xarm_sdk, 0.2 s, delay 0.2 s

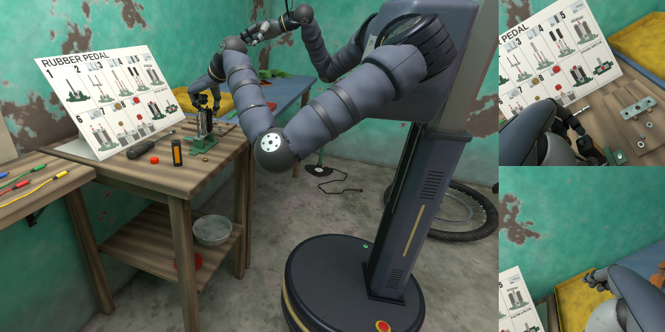R 511 -286 1089, 65 50 -57, 64 -76 7, 96, tips 15 -12 123, 21 106 124, 4 106 125, -13 107 122, -28 104 102. L 564 44 913, 0 -19 -98, -98 19 -4, 20, tips 16 -23 124, 15 -71 125, 7 -43 68, -10 -41 59, -22 -41 53. Base. Camera 271 870 1190, 16 -86 -48, -98 -20 3
right.set_servo_cartesian([511.4, -286.3, 1089.3, 172.9, -54.9, 45.8])
right.set_gripper_position(850)
right.move_thumb(14.9, -12.0, 123.1)
right.move_index(21.1, 105.7, 124.2)
right.move_middle(3.9, 106.3, 125.3)
right.move_ring(-12.5, 106.7, 121.6)
right.move_little(-28.2, 104.4, 102.2)
left.set_servo_cartesian([564.4, 43.7, 913.0, -177.8, -10.9, -101.4])
left.set_gripper_position(175)
left.move_thumb(15.6, -22.6, 123.9)
left.move_index(15.2, -71.4, 125.1)
left.move_middle(6.7, -43.3, 67.7)
left.move_ring(-10.2, -41.5, 58.9)
left.move_little(-21.8, -40.6, 53.3)
base.move(0.0, 0.0, 0.0)

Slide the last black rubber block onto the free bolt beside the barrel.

right.set_servo_cartesian([511.6, -286.2, 1089.1, 172.9, -54.9, 45.8])
left.set_servo_cartesian([564.6, 44.7, 925.0, -177.7, -10.9, -101.4])
left.set_gripper_position(188)
left.move_thumb(15.7, -21.7, 124.0)
left.move_index(15.2, -72.5, 125.1)
left.move_middle(6.7, -43.3, 73.7)
left.move_ring(-10.1, -40.8, 64.5)
left.move_little(-21.0, -39.5, 58.2)
base.move(0.2, 0.0, 0.0)
